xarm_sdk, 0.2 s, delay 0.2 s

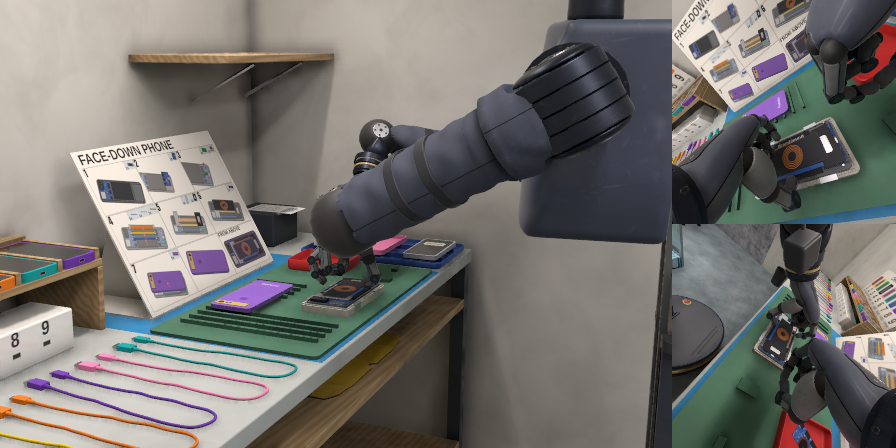R 437 -322 918, 0 0 -100, 14 99 0, 0, tips 17 39 106, 20 51 107, 7 44 69, -10 41 61, -22 40 55. L 437 -180 884, 0 -1 -100, -100 -4 0, 39, tips 16 -9 111, 15 -83 111, 6 -43 74, -10 -40 66, -21 -39 60. Base. Camera 54 1215 1291, 27 -94 -20, -96 -27 0
right.set_servo_cartesian([437.4, -321.6, 918.5, 179.8, 0.0, 171.9])
right.set_gripper_position(0)
right.move_thumb(17.5, 39.2, 105.6)
right.move_index(20.0, 50.9, 107.0)
right.move_middle(6.7, 43.6, 68.5)
right.move_ring(-9.6, 40.9, 61.1)
right.move_little(-21.6, 40.1, 54.8)
left.set_servo_cartesian([437.0, -180.5, 884.3, -179.8, -0.6, -87.7])
left.set_gripper_position(345)
left.move_thumb(16.4, -9.4, 110.5)
left.move_index(14.9, -83.1, 111.3)
left.move_middle(6.1, -43.4, 74.4)
left.move_ring(-10.2, -40.0, 66.0)
left.move_little(-21.4, -39.2, 59.7)
base.move(0.0, 0.0, 0.0)

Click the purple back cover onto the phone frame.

right.set_servo_cartesian([437.5, -321.5, 918.3, 179.8, 0.0, 171.9])
right.move_thumb(17.4, 41.4, 105.3)
right.move_index(20.3, 49.9, 106.3)
right.move_middle(6.7, 43.6, 69.1)
right.move_ring(-9.6, 40.5, 61.9)
right.move_little(-21.4, 40.1, 54.7)
left.set_servo_cartesian([437.6, -177.7, 887.2, -180.1, -0.8, -87.7])
left.set_gripper_position(311)
left.move_thumb(14.9, -12.3, 110.1)
left.move_index(15.1, -81.7, 111.6)
left.move_middle(6.1, -43.6, 74.1)
left.move_ring(-10.5, -40.1, 66.0)
left.move_little(-21.4, -38.8, 59.3)
